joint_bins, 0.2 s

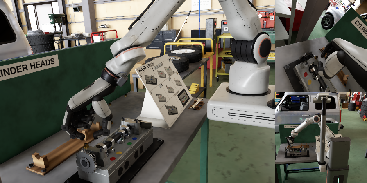R joints -59 29 102 -57 26 66, 452 552 129, 1 1 -100, 87 49 1, 10, tips 24 44 155, 25 89 157, 9 61 106, -14 57 94, -30 56 85. Torso joints 570. Base. Camera -13 1051 476, 47 -83 -29, -88 -48 -6

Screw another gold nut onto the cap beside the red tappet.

134 123 133 121 139 144 20 128 128 128 128 128 128 128 128 128 128 128 128 128 128 128 128 128 128 128
